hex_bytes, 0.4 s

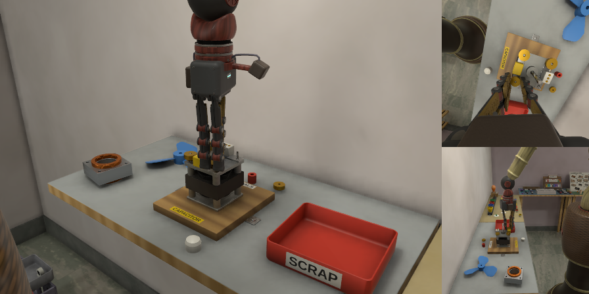R -14 291 661, -1 100 0, 35 0 94, 22. Camera 422, -1 38 92, 100 1 0

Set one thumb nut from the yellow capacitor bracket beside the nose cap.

7F98047D6800800800E3A
